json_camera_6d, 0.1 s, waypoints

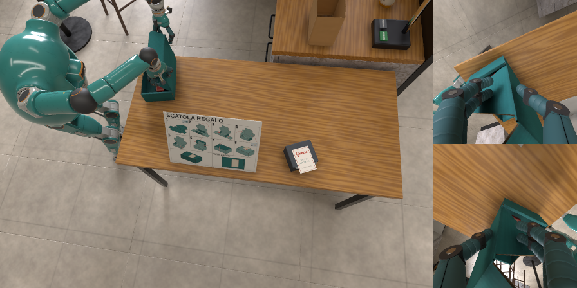R -254 -308 1377, 5 16 99, -86 51 -4, 39, tips 0 -29 145, 12 27 147, -12 28 147. L -253 -525 1455, 7 51 86, 82 47 -34, 39, tips 0 28 146, 12 -27 146, -12 -28 147. Base. Camera 1364, -8 -33 -94
{"right": {"position": [-0.254, -0.308, 1.377], "rotation": [0.507, 0.846, -0.166, -0.860, 0.509, -0.036], "gripper": 0.039, "thumb": [0.000, -0.029, 0.145], "index": [0.012, 0.027, 0.147], "middle": [-0.012, 0.028, 0.147]}, "left": {"position": [-0.253, -0.525, 1.455], "rotation": [0.572, -0.725, 0.384, 0.817, 0.466, -0.338], "gripper": 0.039, "thumb": [0.000, 0.028, 0.146], "index": [0.012, -0.027, 0.146], "middle": [-0.012, -0.028, 0.147]}, "base": [0.000, 0.000, 0.000]}

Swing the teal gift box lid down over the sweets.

{"right": {"position": [-0.284, -0.313, 1.392], "rotation": [0.523, 0.796, -0.306, -0.787, 0.588, 0.184], "gripper": 0.039, "thumb": [0.000, -0.028, 0.145], "index": [0.012, 0.027, 0.147], "middle": [-0.012, 0.028, 0.147]}, "left": {"position": [-0.277, -0.512, 1.463], "rotation": [0.580, -0.779, 0.238, 0.745, 0.389, -0.542], "gripper": 0.039, "thumb": [0.000, 0.029, 0.146], "index": [0.012, -0.027, 0.146], "middle": [-0.012, -0.027, 0.147]}, "base": [0.000, 0.000, 0.000]}
